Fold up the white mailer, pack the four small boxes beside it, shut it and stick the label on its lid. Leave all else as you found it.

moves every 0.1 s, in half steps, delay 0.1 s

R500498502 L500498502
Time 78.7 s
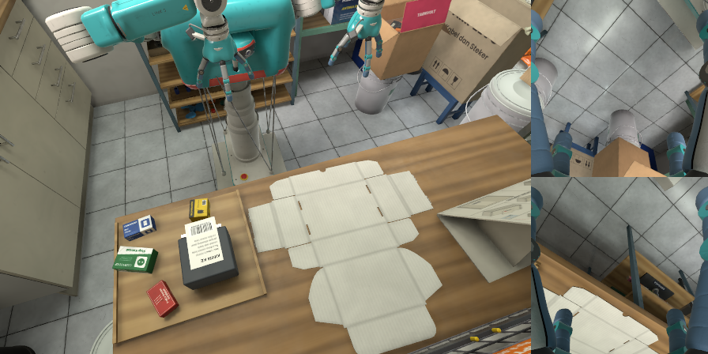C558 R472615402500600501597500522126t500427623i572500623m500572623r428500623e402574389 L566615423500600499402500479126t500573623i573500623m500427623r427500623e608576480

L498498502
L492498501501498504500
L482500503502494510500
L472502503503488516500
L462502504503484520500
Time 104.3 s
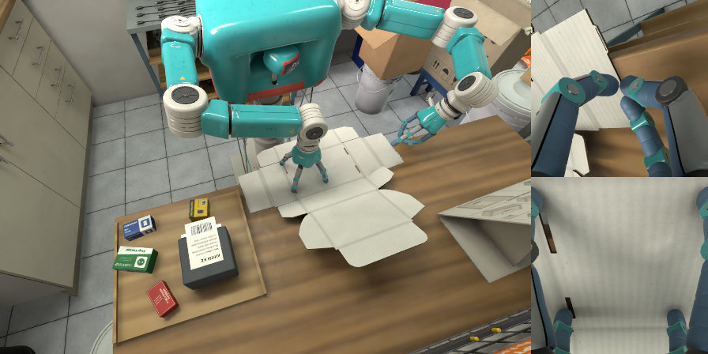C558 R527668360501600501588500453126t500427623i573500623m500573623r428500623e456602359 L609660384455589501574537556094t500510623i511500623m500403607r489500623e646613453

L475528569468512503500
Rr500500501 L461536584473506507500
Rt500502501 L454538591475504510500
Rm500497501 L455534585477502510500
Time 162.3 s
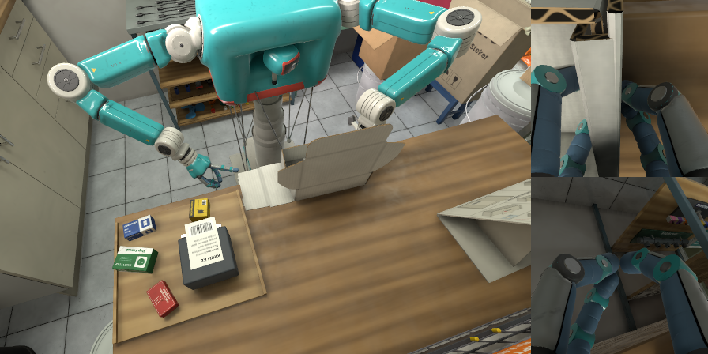C558 R456692365557580479581442499096t500490623i510500623m500599606r490500623e368614398 L570667363503599485552511585010t500505623i519500619m500481620r495500622e623596416

R530490461
R522464474
R511438490
R508428497503494504500
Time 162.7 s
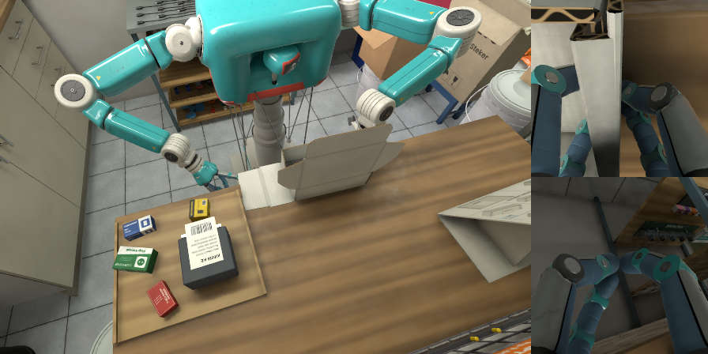C558 R463689357556579478581442498096t500490623i510500623m500599606r490500623e372617393 L570667363503599485552511585010t500505623i519500619m500481620r495500622e623596416

R513426496508488509500
R519426491512482512500
R522428488515478516500
R532432485515476520500
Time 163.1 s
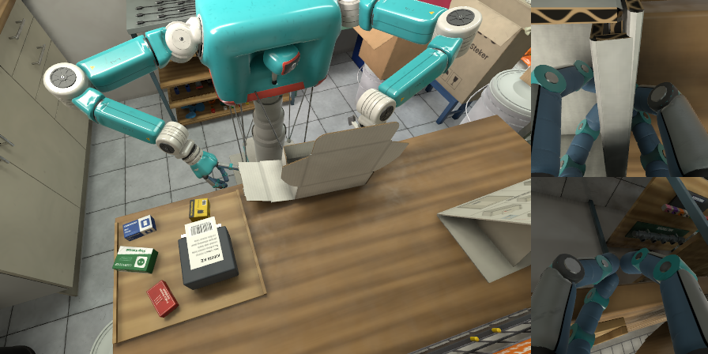C558 R465674356553584486585447502095t500490623i510500623m500598607r490500623e373607390 L571666363503599485552511585011t500505623i519500619m500481620r495500622e623596416

R544436483514478524500
R548442482511482529500
R552444481507484531500
R558450484501492532500m500502498
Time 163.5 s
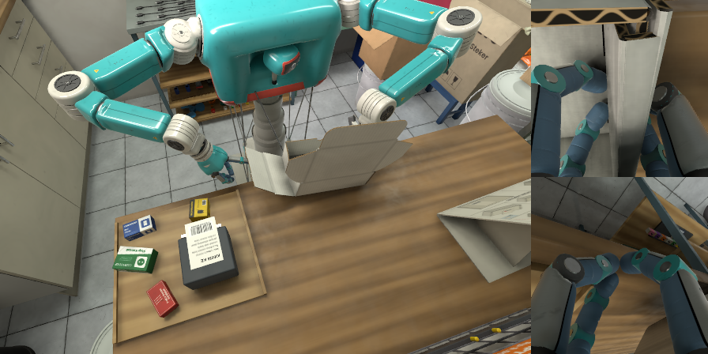C558 R474660353536593503593464513094t500490623i510500623m500597608r490500623e390606373 L571666363503599485552511585011t500505623i519500618m500481620r494500622e623596416

R563460489497498533500
R564474493495502531500
R555486499498504527500
R515498504514514512500
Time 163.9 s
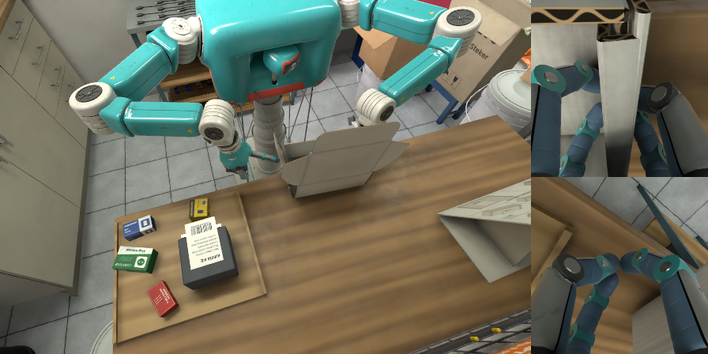C558 R485653351516599503597484516094t500490623i510500623m500597608r490500623e406603363 L570667363503599485552511585011t500505623i519500618m500481620r495500622e623596416

R475506508530526497500
R453512508539534489500
R455512510539534489500
R461510509541534493500e459512521 L501510504502500500500
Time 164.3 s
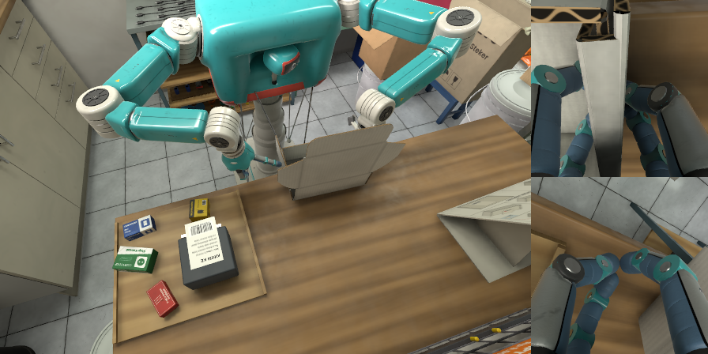C558 R483654353515597518599485497094t500490623i510500623m500598607r490500623e406605363 L570667363503599485552511585011t500505623i519500618m500481620r495500622e623596416

R469510507542532495500
R475510506544530495500
R477510508544530495500
R479510506542530497500m500501499
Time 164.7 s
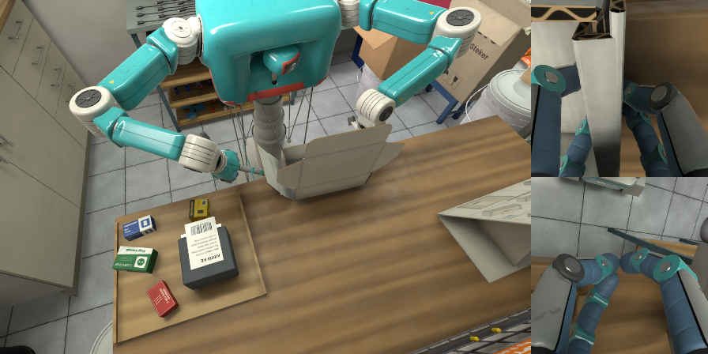C558 R475656355528585545593488466095t500490623i510500623m500599606r490500623e398610367 L570667363503599486552511585011t500505623i519500618m500481620r495500622e622596416

R479510506540528497500
R487504504526516498500
hold
R502498502500500500500
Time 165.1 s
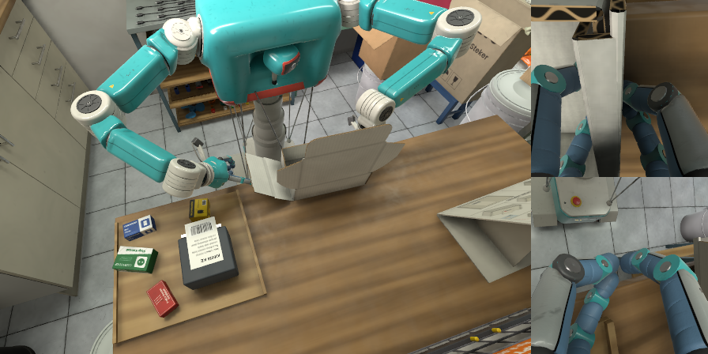C558 R472658356537572559586496450095t500490623i510500623m500599606r490500623e396613369 L570667363503599486552511585011t500505623i519500618m500481620r495500622e622596416

hold
Rt500491500i507500500m500499500r493500500
Rt500490499m500491508
Rt500489499i507500500m500486511r493500500
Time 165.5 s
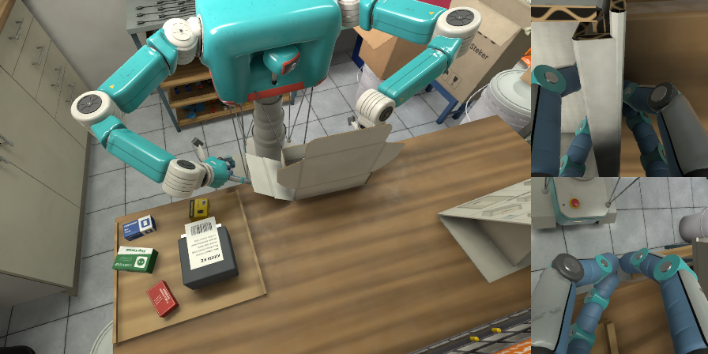C558 R472658356537572559586496450097t500489623i511500623m500599606r489500623e396613369 L570667363503599486552511585011t500505623i519500618m500481620r495500622e622596416

Rt500485500i507500499m500486510r493500499 Li478500487m499526483
Rt500483501i507500499m500485509r493500499
Rt500483501i509500500m500484508r492500500
Ri510500501m500484507r490500501
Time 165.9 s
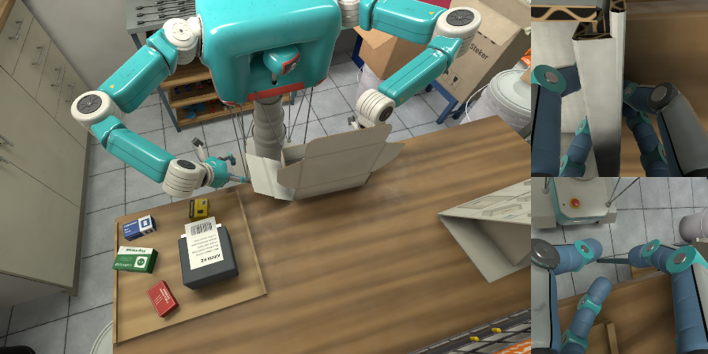C558 R472658356537572559586496450099t500471623i519500622m500584617r480500622e396613369 L570667363503599486552511585011t500505623i519500618m500481620r495500622e622596416

Ri511500501m500484506r489500501
Ri511500501m500484505r489500501
Ri511500500m500487503r489500500
Ri509500500m500490502r491500500
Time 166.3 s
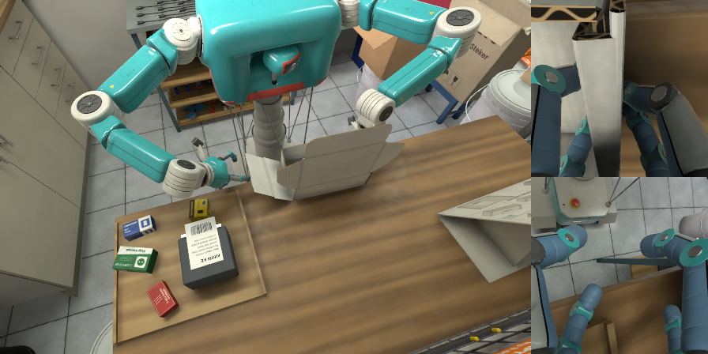C558 R472658356537572559586496450091t500460623i531500623m500565625r469500623e396613369 L570667363503599486552511585011t500505623i519500618m500481620r495500622e622596416

Rm500493501
Rm500494500
R502498500500502498500i501500500m500508496
R515492493491510483500m500502496
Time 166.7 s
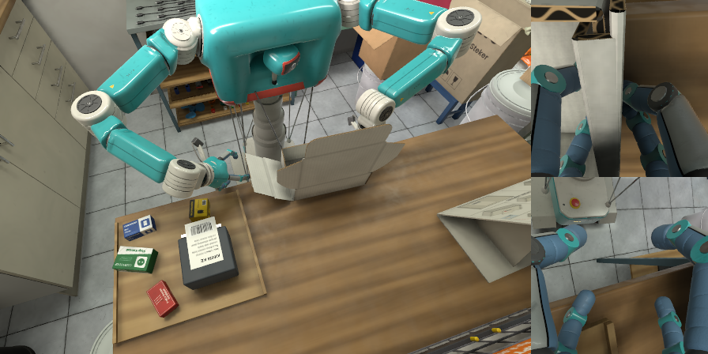C558 R472658356537572558586496450080t500460623i539500623m500554627r461500623e396614369 L570667363503599486552511585011t500505623i519500618m500481620r495500622e622596416

R530488487485516468500m500499497
R538488485481520461500m500493499
R542492485479522459500m500490499
R540500483479520459500m500489500e474524525
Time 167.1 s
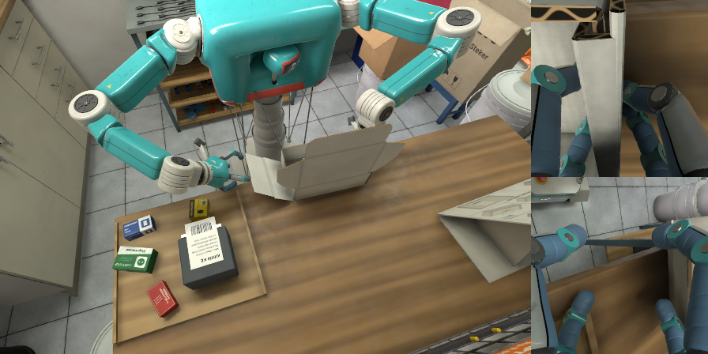C558 R479656353560566545576471442079t500460623i540500623m500553624r460500623e390617374 L570667363503599486552511585011t500505623i519500618m500481620r495500622e622596416

R540506483479520459500m500489500
R542508483479522459500t500504499i495500499m500498500r505500499
R542504487481520461500t500500499i501500500m500495500r500500499
R542484495488512478500t500499500i501500500r499500500
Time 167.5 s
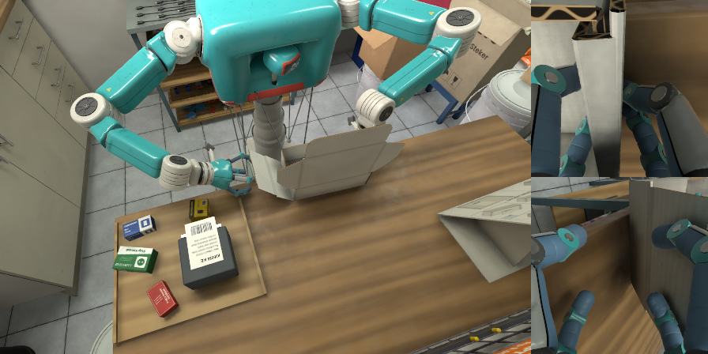C558 R489657349583550525553442438068t500462623i538500623m500543623r462500623e386626378 L570667363503599486552511585011t500505623i519500618m500481620r495500622e622596416

R545462505493504497500m500497500
R550454510494500513500
R553462513496500523500
R557474513495500529500e553438451
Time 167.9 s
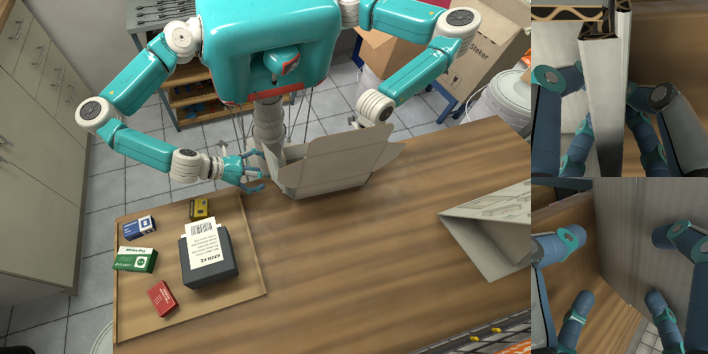C558 R497651350585549520550438440066t500460623i539500623m500540623r460500623e390622375 L570667363503599486552511585011t500505623i519500618m500481620r495500622e622596416

R561484512493500532500
R559498512494500525500
R551512514495500519500m500501500
R545524513496500523500
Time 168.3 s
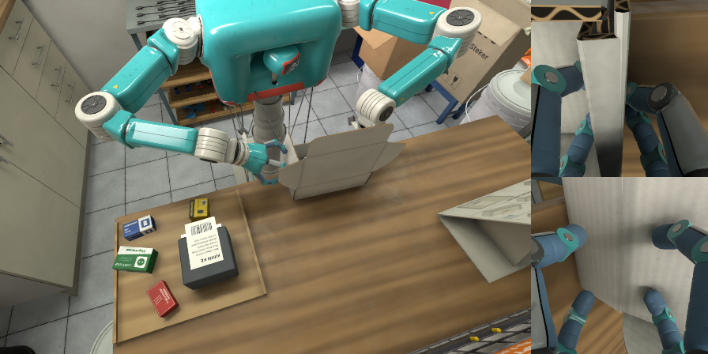C558 R509649353573566517561447442065t500460623i539500623m500539623r460500623e402612365 L570667363503599486552511585011t500505623i519500618m500481620r495500622e622596416

R540532509493500530500
R527534504488500538500m500502500
R512532498483502543500i501500501
R507526495479502544500r501500500
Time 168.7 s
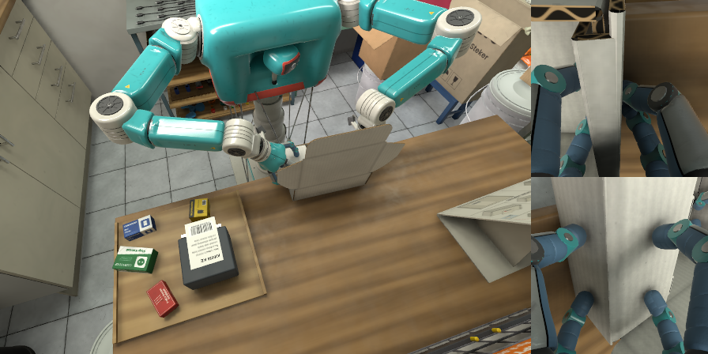C558 R517655354558580512571457445066t500460623i540500623m500539623r459500623e415607360 L570667363503599486552511585010t500505623i519500618m500481620r495500622e622596416

R503520491475504545500t500501500e569456486
R499516492475504545500i498500500e578452491
R499514494477506546500i496500500m500499500e582462494 Lt500473478i478499487m499526484
R499516496482506548500i495500500e585476498
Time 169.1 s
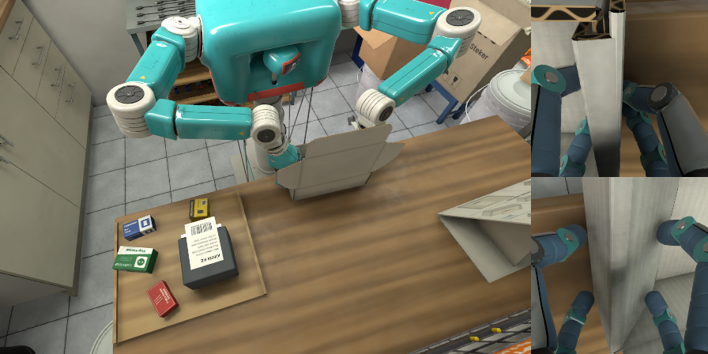C558 R517660352526597494582475449067t500460623i543500624m500540623r460500623e435596357 L570667363503599486552511585010t500505623i519500619m500481620r495500622e622596416

R498520498487506545500e585484502
R498508500492504528500i495500500
R498502502496502511500
Ri496500499
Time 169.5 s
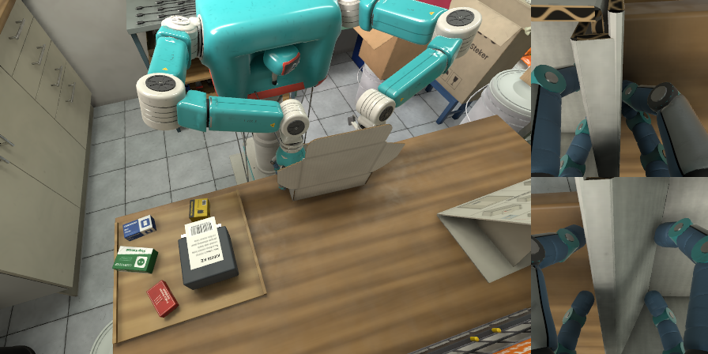C558 R516663352500599486585492447066t500461623i540500624m500540623r460500623e447593358 L570667363503599486552511585010t500505623i519500618m500481620r495500622e622596416

hold
R500500500500500502500t500504500i498500499m500496500r504500500
R498504500498500511500t500505500i499500500m500495500r505500500
R498506498497502517500t500505500m500495500r505500500
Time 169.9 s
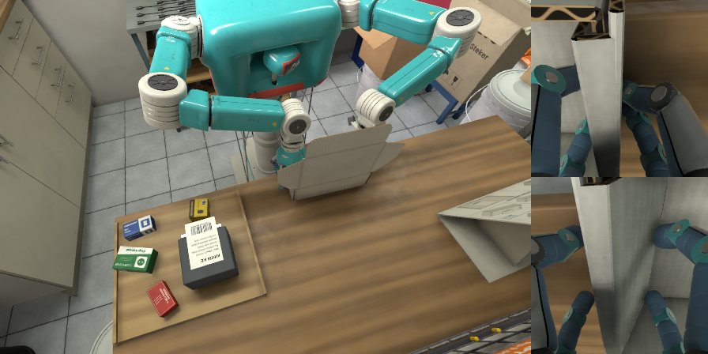C558 R516664352498599485585493447062t500462623i540500623m500538623r461500623e448593358 L570667363503599486552511585010t500505623i519500618m500481620r495500622e622596416

R500504500498502512500t500505500i500500501m500495500r505500500
R500500500t500505500m500500501r505500500
Rt500505500m500501500r505500500
Rt500505500r505500500
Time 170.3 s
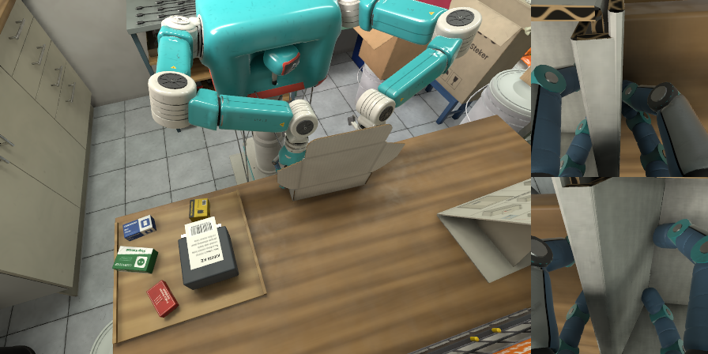C558 R516665352491598484585499447054t500468623i540500624m500535623r466500623e451593358 L570667363503599486552511585010t500505623i519500619m500481620r495500622e622596416

Rt500505500i499500500r505500500
Rt500505500r505500500
Rt500505500r505500500
Rt500505500r505500500
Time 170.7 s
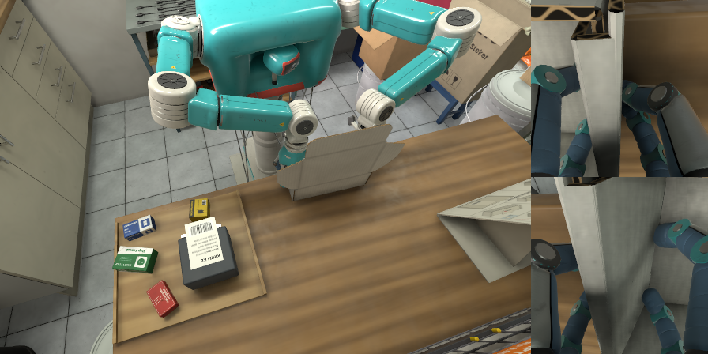C558 R516665352491598484585499447049t500474623i540500624m500536623r472500623e451593358 L570667363503599486552511585010t500505623i519500618m500481620r495500622e622596416

Rt500505500r505500500
Rt500505500r505500500
Rt500505500r505500500
Rt500505500r505500500
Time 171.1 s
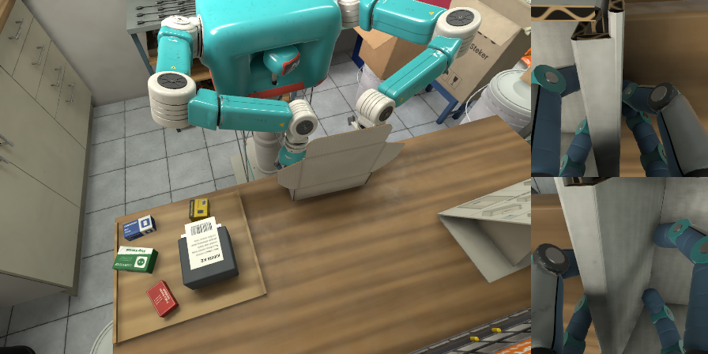C558 R516665352491598484584499447043t500480623i540500624m500536623r478500623e451593358 L570667363503599486552511585010t500505623i519500618m500481620r495500622e622596416

Rt500500499r505500500
Rt500499499r505500500
Rt500506497i492500498m500493499r507500497
Rt500518492i476500493m500477493r520500488
Rt500526485i462500484m500464483r532500476
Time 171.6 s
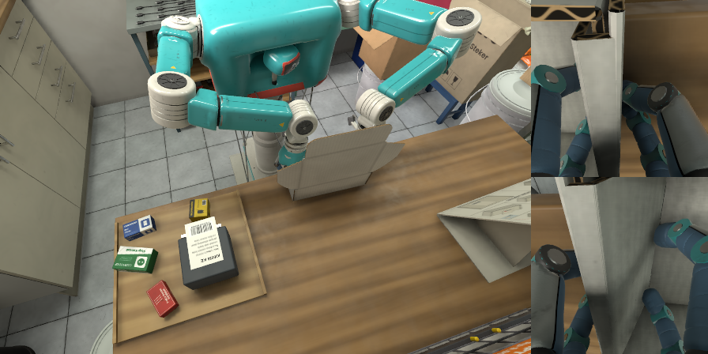C558 R516665352491598484584499447040t500483623i540500623m500536623r483500623e451593358 L570667363503599486552511585010t500505623i519500618m500481620r495500622e622596416

Rt500526482i459500480m500461479r535500472
Rt500523484i465500482m500465481r531500475
Rt500519487i484500493m499480490r527500480 Lt500474479i478500487m500526483
Rt500518489i482500492m500480490r526500481
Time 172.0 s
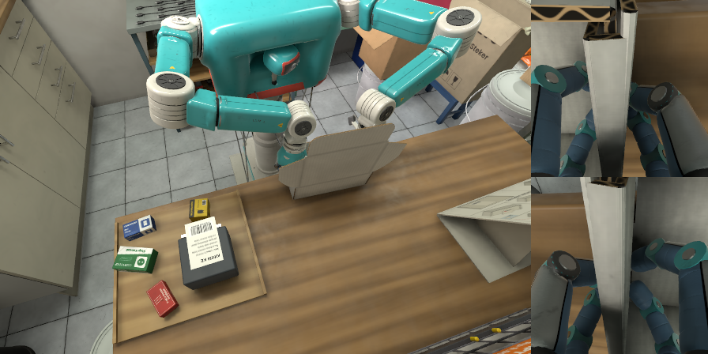C558 R515665351491598483584499446012t500493619i518500617m500518617r492500618e451593358 L571667363503599486552511585011t500505623i519500618m500481620r495500622e623596416

R507496503501498492500t500514492i489500496m500486494r521500486
R505496503503496483500t500511493i493500497m500490496r517500489
R505496503504498485500t500509494i496500498m500494497r514500491
Rt500508495i498500499m500496498r512500493
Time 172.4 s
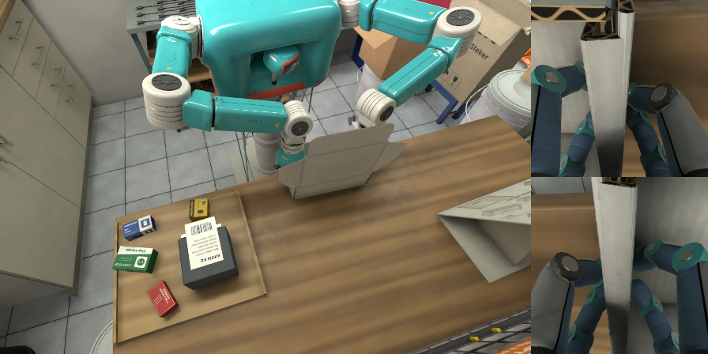C558 R515665351498599485585494447012t500493620i518500618m500518619r492500619e446594357 L571667363503599486552510585011t500505623i519500618m500481620r495500622e623596416

R507500503501498496500t500506497i500500499m500497499r510500495
R507504503i501500500m500498499r509500495
R507504505501498496500t500505497m500499499r508500495
R507506505i501500501m500499500r507500496
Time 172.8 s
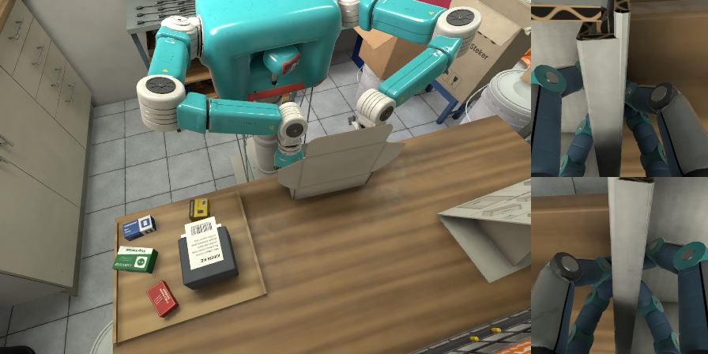C558 R515666351500599486585492448013t500492620i520500619m500518619r492500620e445595357 L571667363503599486552510585011t500505623i519500618m500481620r495500622e623596416

R507508503501500496500m500499500
R507510503501500496500t500504498m500499500r506500497
R507510503501498496500
Rt500503499r505500498
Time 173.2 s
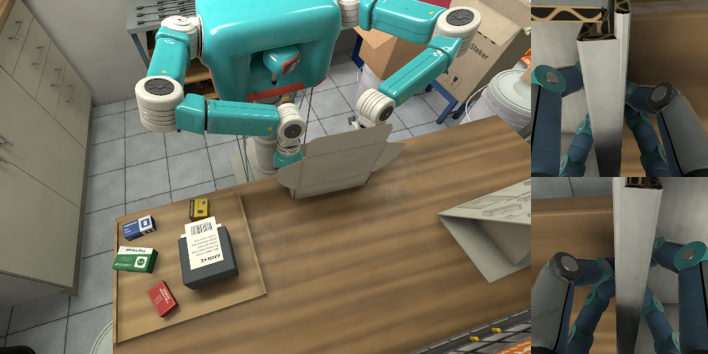C558 R514666351502599486585491447013t500493620i521500619m500519619r492500619e444596357 L571667363504599486552510585011t500505623i519500618m500481620r495500622e623596416

hold
Rm501499500
Rm501499500
R505498503 L498504502
R500492500500500500500m501499499 L498494500500500500500
R500490486498498500500i500500499m501499499r505500498 L498490486500498500500
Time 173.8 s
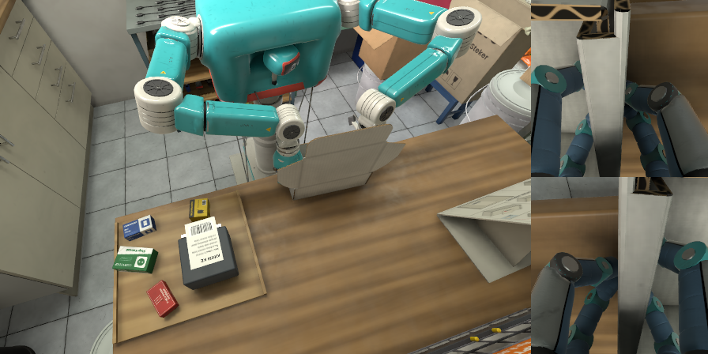C558 R514667351503599486585490448014t500492620i521500620m500520620r492500620e444596357 L571667363503599486552510585011t500505623i519500619m500481620r495500622e623596416

R499490470498496500500t500502499i501500500m501500500r502500499 L496490466498494500500
R499492458500496500500t501500500i503501501m502502501r500501501 L494492450498492500500
R500496453500496500500i502501500m502501500r500501500 L493496444500492500500
R502498453500494500500t500502499i503500501m502499499r503501498 L495500456500494500500
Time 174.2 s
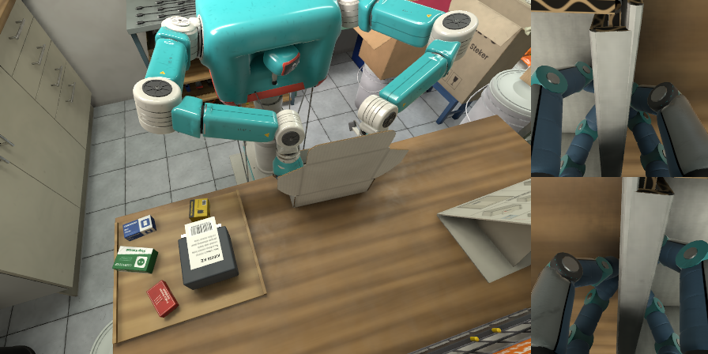C558 R514665344502599486586491450016t500492621i523500620m500521620r491500621e443596357 L570666356504599486550510586011t500505623i518500619m500480620r495500622e620597413

R503498457t500504498i501500500m500499500r507501496 L496506474498494500500
R501500471500496498500i499500500m500499500r507501496 L498504490
R502506486t500506497i496500499m500496499r508501496 L498502498
R501506494t501505498i498500500m500497500r506501498
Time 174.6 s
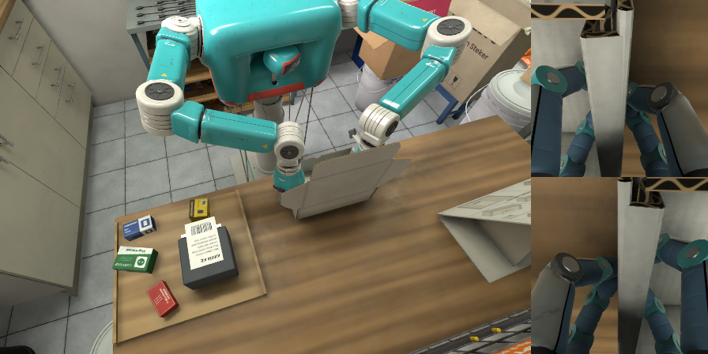C558 R514666336503599486588490453015t500492621i524500620m500521620r492500620e444598357 L570666351504599486547510587011t500505623i519500619m500481620r495500622e616599410

Rt500504499i500500501m500499500
Ri500500501m500499500r506500497
Rt500506497i498500499m500498499r508500496
Rt500505498r507500497 Lt500477483i480500489m500523486r531500474
Rt500502499i499500500m500499500r503500499 Lt500490494i491500496m500510495r515500491
R500498500t500499500i501500500m500501500r499500500 L498500500t500501500i501500500m500499500r499500500
Rt500498500i503500501m500502501r498500500 Lt500502500i502500500m500498500r498500500
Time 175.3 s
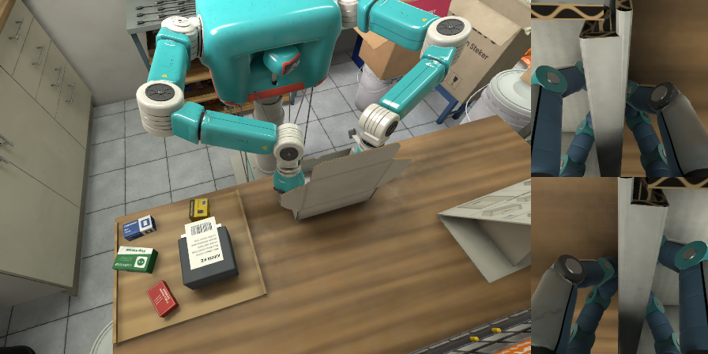C558 R514667335504599486588490453014t500493622i522500620m500520620r493500621e444598357 L570666350504599486547510588012t500506623i519500619m500481620r494500623e616599410

R500498500t500497500i504500501m500504501r497500500 L498500502t500503499i503500500m500497500r497500499
R500496500t500496500i505500501m500505501r496500500 L498498502t500503499i504500500m500496500r497500499
R500494502t500481500i512500501m500514501r482500501 L500494502t500517500i514500503m500487502r483500500
R500484502t500474501i521500502m500522502r474500502 L500484502t500527499i524500503m500477502r471500499
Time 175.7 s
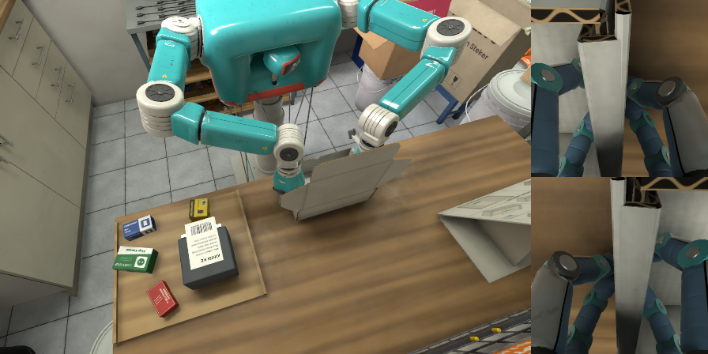C558 R515666335504599486588490453023t500488622i526500621m500525621r489500621e444598357 L570666350504599486547510588020t500510623i523500619m500477620r490500622e616599410

R500472502t500470501i528500502m500528502r469500502 L500474502t500526500i529500503m500472502r470500500
R498466502t500472501i530500501m500530501r469500501e500476502 L500466502t500527500i531500502m500470501r471500501
R498466502t500476500i525500500m500525500r474500500 L500464502t500526501i530500501m500471501r473500501
R499448506t500485500i514500499m500513499e500488500 L499446506t500524500i521500499m500478499r474500500e501468506
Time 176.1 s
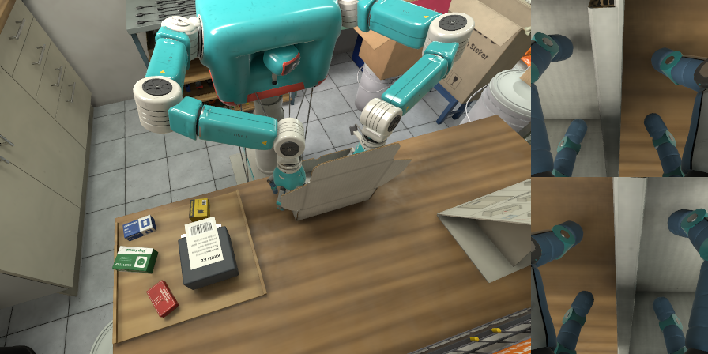C558 R515661335504599486588490453090t500453623i557500624m500556624r455500624e444595357 L570661350504599486547511587085t500544623i556500624m500445624r457500623e616596410

R500428514i503500499m500503499e495464505 L500426510t500516500m500487499e504454512
R499414518i497500500m500497500r496500500e497448509 L500410514t500510499i504500499r490500499
R497412517500498500500i495500500m500495500e491452510 L501410518m500499500
R470434505505482503500i494500500m500495500e471470507 L523430531502502514500i499500500m500503500
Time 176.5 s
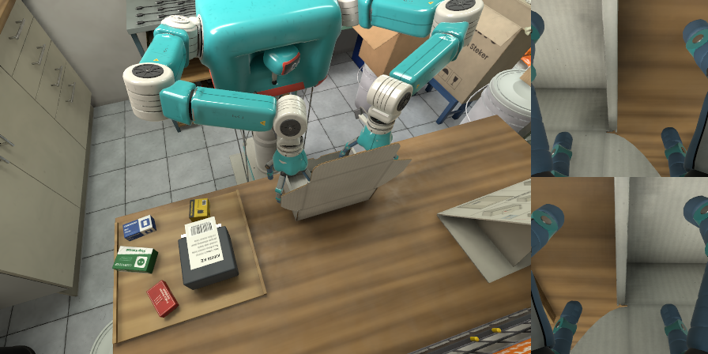C558 R514644338504599486588490453106t500442623i563500624m500562623r442500623e442586359 L570643353504599486547511587124t500565623i572500623m500428623r435500623e617586413

R437454486507460505500 L548450547505502532500i496500500m500505500
R407476477507458505500 L567466560507502541500i495500500m500505500
R389488470505470505500 L567466562507502543500i495500500
R379496470503476504500 L559472549509492543500t500499500m500502500
